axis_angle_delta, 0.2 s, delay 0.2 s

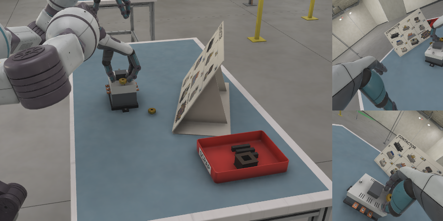R 606 240 121, 0 0 -100, 93 37 0, 35, tips 22 30 153, 33 85 154, 9 86 155. L 465 627 241, 0 0 -100, -100 0 0, 119, tips 21 14 152, 30 -130 154, 6 -130 154. Base. Camera 949 -972 676, -13 86 -49, 99 15 0

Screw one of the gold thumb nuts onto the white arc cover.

right position: -0.6 -2.8 -0.1; rotation: 0.83 0.15 -0.53 0.1; gripper: 3.0; thumb: 0.0 -0.3 0.0; index: 0.0 0.4 0.0; middle: 0.0 0.3 0.0
left position: 0.0 0.0 0.0
base: 0.0 0.0 0.0
